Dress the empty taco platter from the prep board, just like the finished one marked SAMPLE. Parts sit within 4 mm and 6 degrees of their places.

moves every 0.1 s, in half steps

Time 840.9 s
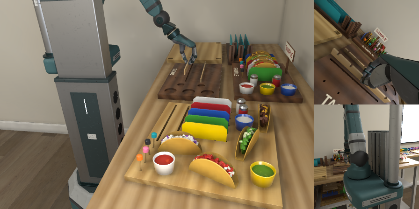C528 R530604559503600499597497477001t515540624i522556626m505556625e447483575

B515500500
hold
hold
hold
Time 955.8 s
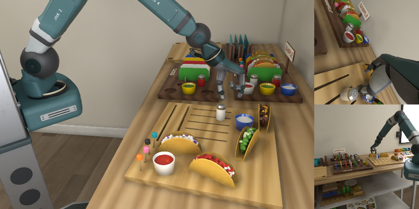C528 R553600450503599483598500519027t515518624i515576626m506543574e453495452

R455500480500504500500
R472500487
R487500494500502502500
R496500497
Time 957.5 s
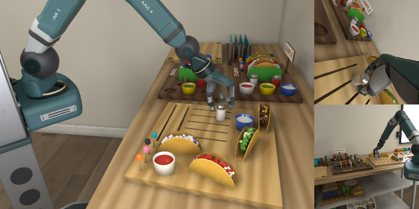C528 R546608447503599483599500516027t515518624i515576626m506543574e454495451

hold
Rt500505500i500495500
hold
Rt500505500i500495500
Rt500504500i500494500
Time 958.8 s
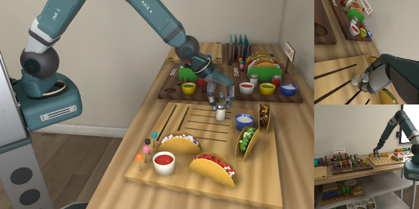C528 R546608447503599483599500516014t515525624i516566625m506543571e453495451

R500486500m500500497
R500478500m500500497
R500472500
R500468500m500500497
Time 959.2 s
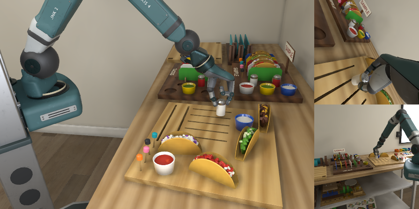C528 R546603447503599483599500516014t515526624i516566625m507544568e451493451

R500468500
R500474500
R500484500m500501498
hold
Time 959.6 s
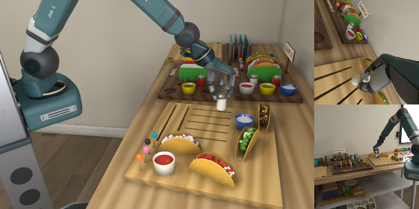C528 R546598447503599483599500516014t515526624i516566625m507544565e448491451

hold
R500500500
hold
R497496508500498500500
R493492519500496500500
R485486538500494500500
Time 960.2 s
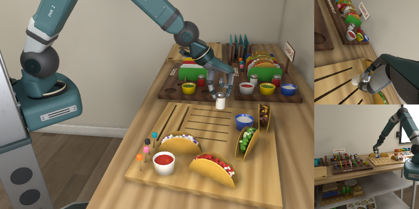C528 R546597448503599483598500518015t515526624i516566625m507545564e447490452

R477482561500488500500
R470482578500484500500
R467482588500482500500
R464486593502482500500
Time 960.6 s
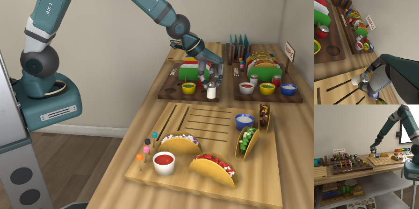C528 R540593464505598483596500529015t515526624i516566625m507545564e441487457

R465490595502482500500
R465492595500480500500
R463498597500478502500
R463498597500480500500
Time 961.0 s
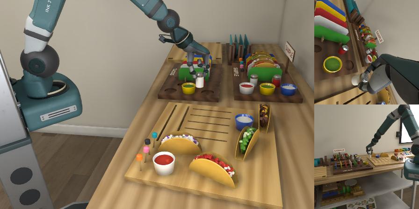C528 R533592482507598484591500541015t515526624i516566625m507545564e436485462

R463500597502480500500
R463502597502480500500
R463502597500478500500
R463510595500478500500
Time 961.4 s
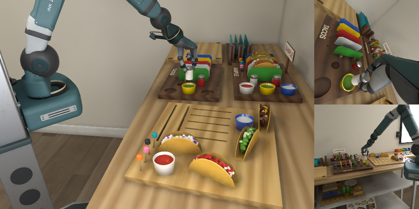C528 R525592502510599486584500555015t515526624i516566625m507545564e434484467

R464522593502480500500
R471534576502484500500
R481544550502490500500
R489546527
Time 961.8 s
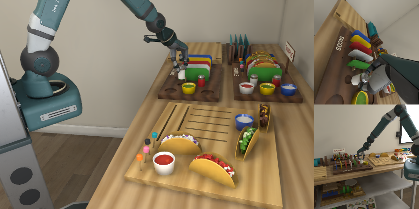C528 R519599520512598487575500566015t515526624i516566625m507545564e437487474

R494536511
R497522504
R498508502500500500500
R500502500
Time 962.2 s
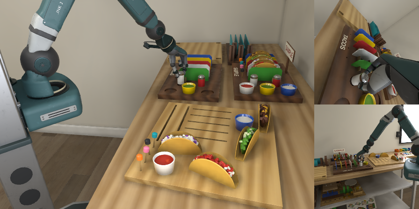C528 R518605522511599488575500567015t515526624i516566625m507545564e440489476

hold
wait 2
R500502500
R500506500500498500500
R500508500
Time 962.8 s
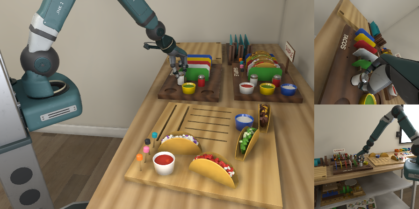C528 R518606521512599488574500567015t515526624i516566625m507545564e440489476

R500510500
R500510500500500500500
R500508500
R500506500
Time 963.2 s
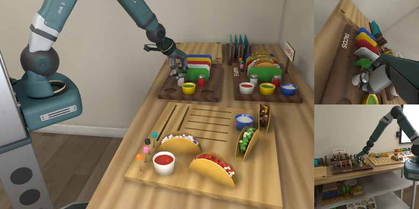C528 R518608522512599487574500567015t515526624i516566625m507545564e441490477

hold
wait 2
Rt500504499i500496499
Rt500501500i500499500
Rt500498500i500502500
